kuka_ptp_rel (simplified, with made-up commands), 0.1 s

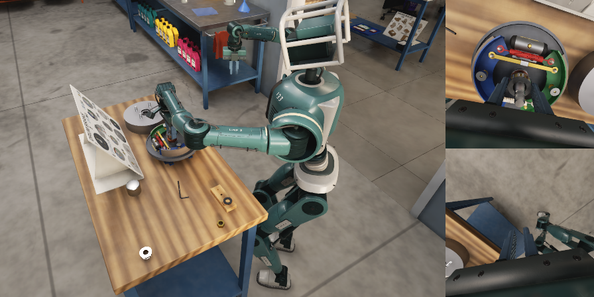R joints 106 75 -89 112 -79 104 -66, 384 -359 205, 0 0 -100, -97 -26 0, 16. L joints 90 14 -90 66 91 -90 97, 558 64 102, 0 0 -100, 71 -71 0, 47. Torso joints 384. Base. Camera 72 1020 947, 19 -72 -67, -96 -26 1

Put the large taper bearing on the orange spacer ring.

R: PTP_REL {A1 0.02, A2 0.08, A3 0.02, A4 0.08, A5 0.01, A6 0.01, A7 0.01}
L: PTP_REL {A1 -0.30, A2 0.05, A3 -0.09, A4 0.14, A5 -0.23, A6 0.28, A7 0.10}
L: GRIP(36.9)
